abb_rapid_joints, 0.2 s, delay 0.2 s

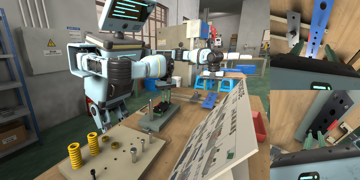R joints 103 11 -90 99 83 -90 -56, 414 22 86, 0 0 -100, -58 -81 0, 19. L joints 105 44 -87 73 86 -88 -55, 587 333 97, 0 0 -100, 100 9 0, 72. Torso joints 461. Base. Camera 784 -653 377, -64 71 -28, 75 66 -6
T_ROB_R: MoveAbsJ [102.8,10.7,-90.0,98.9,83.0,-89.9,-56.1], vmax, fine, tool0;
T_ROB_R: g_MoveTo 18.7;
T_ROB_L: MoveAbsJ [104.5,43.5,-87.0,73.5,86.4,-88.4,-55.0], vmax, fine, tool0;
T_ROB_L: g_MoveTo 71.9;
Set_torso [460.5];
Set_base [0.0,0.0,0.0];

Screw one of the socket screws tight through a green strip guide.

T_ROB_R: MoveAbsJ [104.9,10.7,-91.8,99.1,84.6,-88.0,-110.2], vmax, fine, tool0;
T_ROB_L: MoveAbsJ [104.7,43.7,-87.0,73.7,86.5,-88.6,-54.9], vmax, fine, tool0;
Set_torso [459.4];
